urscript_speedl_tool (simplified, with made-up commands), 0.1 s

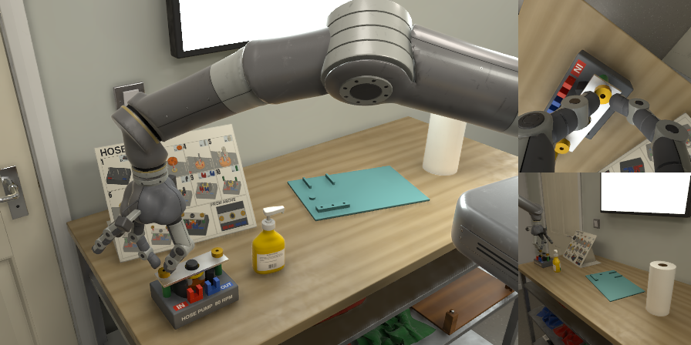R -192 576 757, 0 100 0, -91 0 41, 10, tips 0 -18 176, 30 124 157, 0 16 178, -30 125 157. Base. Camera 1535, -1 46 89, 100 1 0

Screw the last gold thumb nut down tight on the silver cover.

speedl(in_tool([0.000, 0.000, 0.000, 0.01, 0.00, -2.01]), a=5)
rq_move(238)
set_thumb([0.000, 0.000, 0.000])
set_index([0.000, 0.000, 0.000])
set_middle([0.000, 0.000, 0.000])
set_ring([0.000, 0.000, 0.000])
set_base([0.000, 0.000, 0.00])
